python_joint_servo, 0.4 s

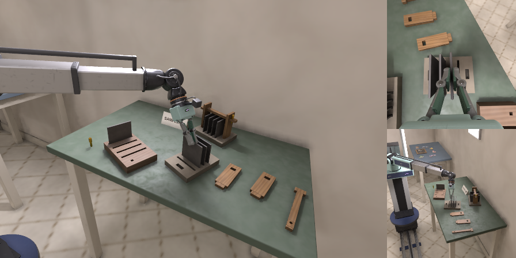R joints -45 87 171 171 -33 -75 72, 736 521 955, 53 -21 -82, -37 -93 0, 5. Torso joints 688. Base. Camera 970 -73 1370, -32 81 -50, 91 41 9
arm.servo_j([-0.790, 1.525, 0.171, 0.171, -0.581, -1.306, 1.263])
arm.gripper.move(0.005)
torso.move(0.688)
base.move(0.000, 0.000, 0.000)

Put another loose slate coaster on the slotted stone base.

arm.servo_j([-0.790, 1.514, 0.172, 0.172, -0.583, -1.297, 1.269])
arm.gripper.move(0.000)
